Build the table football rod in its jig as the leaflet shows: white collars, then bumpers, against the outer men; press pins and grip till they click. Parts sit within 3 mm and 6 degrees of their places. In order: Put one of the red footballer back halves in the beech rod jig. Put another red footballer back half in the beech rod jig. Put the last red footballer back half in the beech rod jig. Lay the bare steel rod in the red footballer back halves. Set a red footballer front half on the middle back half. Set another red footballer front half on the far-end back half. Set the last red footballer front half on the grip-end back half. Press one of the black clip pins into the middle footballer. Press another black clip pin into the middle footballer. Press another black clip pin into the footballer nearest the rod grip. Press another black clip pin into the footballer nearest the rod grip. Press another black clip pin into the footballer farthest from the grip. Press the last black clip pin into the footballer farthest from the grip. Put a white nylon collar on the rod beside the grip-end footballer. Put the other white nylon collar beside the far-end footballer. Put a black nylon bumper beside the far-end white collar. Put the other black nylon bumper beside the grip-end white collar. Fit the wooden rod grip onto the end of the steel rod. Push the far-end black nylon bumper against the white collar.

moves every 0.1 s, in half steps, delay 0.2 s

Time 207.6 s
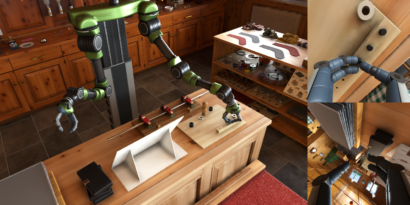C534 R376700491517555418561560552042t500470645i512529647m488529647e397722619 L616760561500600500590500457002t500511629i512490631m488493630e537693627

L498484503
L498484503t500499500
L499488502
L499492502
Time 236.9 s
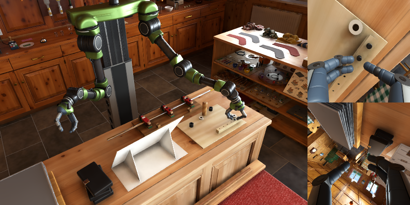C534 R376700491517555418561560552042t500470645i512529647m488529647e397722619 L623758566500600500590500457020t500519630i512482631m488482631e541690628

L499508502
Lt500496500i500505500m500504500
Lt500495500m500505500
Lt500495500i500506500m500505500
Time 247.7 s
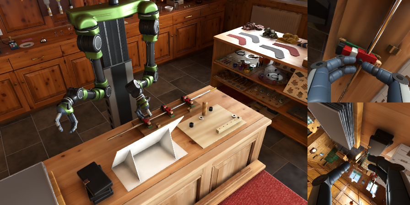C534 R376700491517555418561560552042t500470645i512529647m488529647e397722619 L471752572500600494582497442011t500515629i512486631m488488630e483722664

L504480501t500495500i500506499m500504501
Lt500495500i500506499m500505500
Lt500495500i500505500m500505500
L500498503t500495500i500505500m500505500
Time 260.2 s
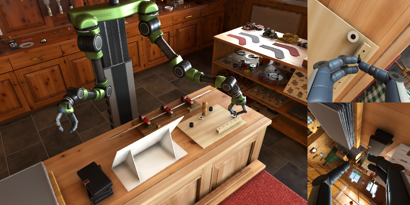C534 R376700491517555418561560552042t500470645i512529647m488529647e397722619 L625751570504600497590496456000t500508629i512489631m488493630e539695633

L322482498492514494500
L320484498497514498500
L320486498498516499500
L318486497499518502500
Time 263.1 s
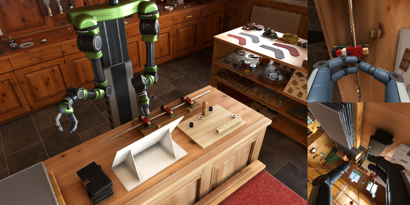C534 R376700491517555418561560552042t500470645i512529647m488529647e397722619 L475743567500600500542500409000t500508629i512489631m488493630e484722660

hold
hold
L502500504
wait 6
L504504501498500509500
L507510500499500519500
L507514500499500519500
L506516502
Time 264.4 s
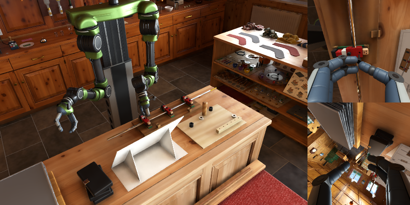C534 R376700491517555418561560552042t500470645i512529647m488529647e397722619 L475743567499600500542500409000t500508629i512489631m488493630e484722660

L503516502
L500514503
hold
hold
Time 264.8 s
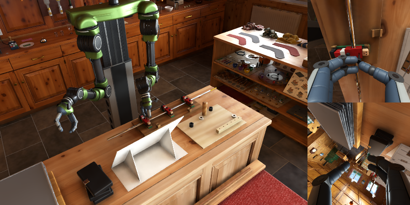C534 R376700491517555418561560552042t500470645i512529647m488529647e397722619 L476745566491600500542503409000t500508629i512489631m488493630e485722662

hold
hold
L500502503
L500506503
L500508503
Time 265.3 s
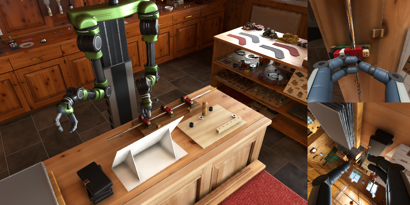C534 R376700491517555418561560552042t500470645i512529647m488529647e397722619 L476747566491600500542503409000t500508629i512489631m488493630e485722662

L500508503
hold
hold
hold
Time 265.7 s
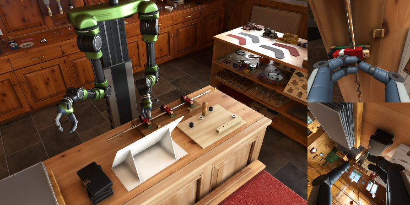C534 R376700491517555418561560552042t500470645i512529647m488529647e397722619 L476748566491600499542503409000t500508629i512489631m488493630e485722663

hold
L499506502
L499514502
L499520502
L500520503t500499500i500503498
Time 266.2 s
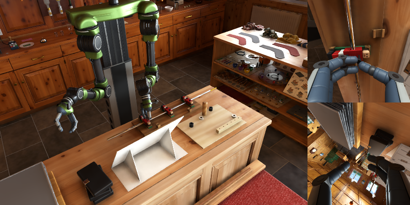C534 R376700491517555418561560552042t500470645i512529647m488529647e397722619 L476749566491600500542503409000t500508629i512489631m488493630e485722663

L500520503t500499500i500501499
L500516503
Lt500502501i500499501m500498501
Lt500506501i500496501m500495501
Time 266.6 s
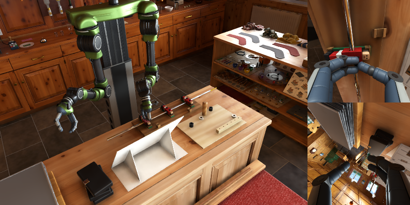C534 R376700491517555418561560552042t500470645i512529647m488529647e397722619 L475751566491600499542503409000t500506628i512492629m488493629e485722664

Lt500509502i500495502m500493502
Li500494502
Li500494503m500493504
L501506506500500497500i500494503m500492505
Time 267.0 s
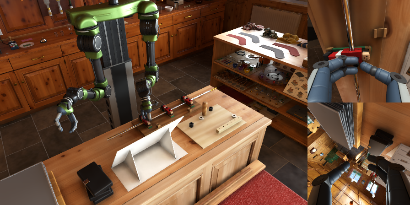C534 R376700491517555418561560552042t500470645i512529647m488529647e397722619 L476751566491600499542503409005t500513629i512490628m488491627e485722664

L500496507500500490500m500492506
L497488508501500481500t500495500i500500503m500498505
L498488506503502482500i500503502m500502503
L498488503501500488500t500495500i500500499m500506499
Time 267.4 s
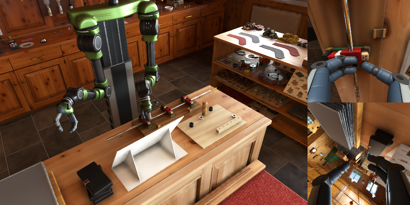C534 R376700491517555418561560552042t500470645i512529647m488529647e397722619 L476751566493600499542502409012t500515630i512486630m488486631e485722663

Lt500495499i500498499m500507498
L500496503t500495500m500506499
Lt500499499i500502500m500501499
Lt500499499i500504499m500501499
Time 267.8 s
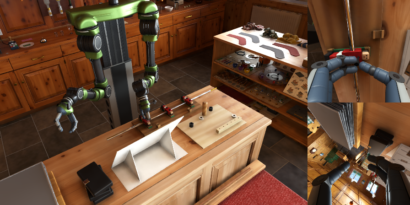C534 R376700491517555418561560552042t500470645i512529647m488529647e397722619 L475750566500600500542500409002t500508629i512487630m488492631e484722662

L502506501t500499499i500505499
L500514503
L500522503
L500524503
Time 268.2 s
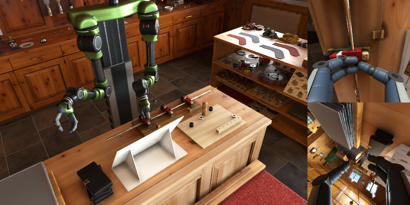C534 R376700491517555418561560552042t500470645i512529647m488529647e397722619 L476750566500600500542500409000t500507628i512490630m488494630e484722662

L502532504
L502540504i500500501
L502544504
L499540504
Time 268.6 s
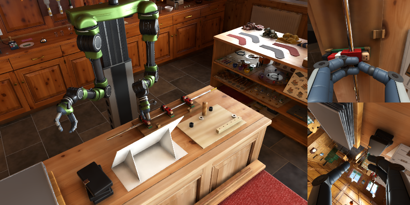C534 R376700492517555418561560552042t500470645i512529647m488529647e397722619 L475752566500600499542499409000t500507629i512492628m488496626e484722663

L498534506
hold
L497522508
hold
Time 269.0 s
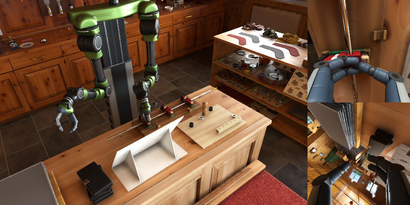C534 R376700491517555418561560552042t500470645i512529647m488529647e397722619 L476755566500600499542499409000t500507627i512492627m488495628e485722664

hold
L497526508
L497530508
hold
L496530509
hold
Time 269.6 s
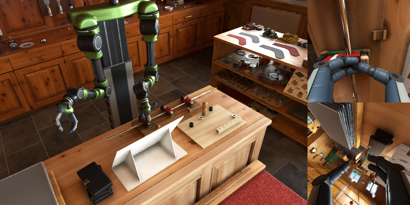C534 R376700491517555418561560552042t500470645i512529647m488529647e397722619 L476755566500600499542499409000t500506626i512491628m488495628e485722664

hold
L496504509
L496482509
L497468508t500503503i500498502m500496502
L495460506t500508502i500494502m500491502
L496458505t500511501i500492501m500488501
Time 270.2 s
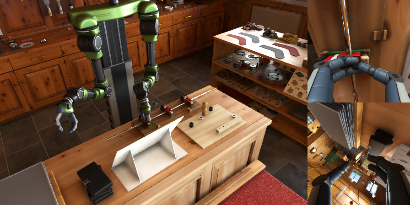C534 R376700491517555418561560552042t500470645i512529647m488529647e397722619 L476755566500600500542500409000t500507627i512491629m488495629e485722664

L496464505t500510500i500492500m500489500
L498474503t500509501i500493500m500491500
L499482502t500506501m500493500
Lt500504501i500497500m500494500
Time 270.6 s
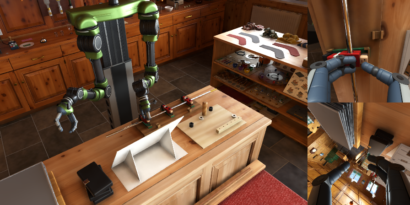C534 R376700491517555418561560552042t500470645i512529647m488529647e397722619 L476749566500600500542500409014t500516629i512484631m488486631e484722662

L500494503t500500501
Lt500498500m500498500
Li500501500
Lm500501500
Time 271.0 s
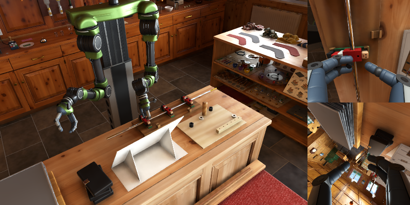C534 R376700491517555418561560552042t500470645i512529647m488529647e397722619 L475747566500600500542500409025t500521630i512479631m488479630e484722661

Li500502500m500502500
Lm500503500
Lm500503500
hold
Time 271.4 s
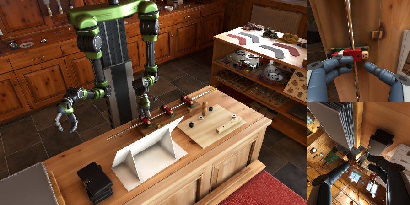C534 R376700491517555418561560552042t500470645i512529647m488529647e397722619 L476747566500600500542500409023t500519630i512481631m488479630e484722661

Lm500502500
Lm500502500
hold
hold
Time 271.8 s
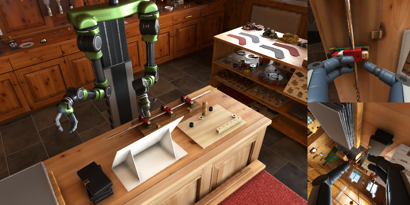C534 R376700491517555418561560552042t500470645i512529647m488529647e397722619 L476747566500600500542500409021t500519630i512482630m488481631e484722661

R510496510501498498500
R521498518506494495500
R544506535512488491500
R568518550520482487500
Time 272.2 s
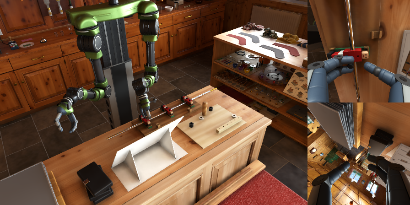C534 R376700491517555418561559553042t500470645i512529647m488529647e397722619 L476747566500600500542500409020t500519630i512482630m488482631e484722662

R593534569529474481500 Lm500502500
R614544582534466478500
R627554591539460477500
R633558593542456477500
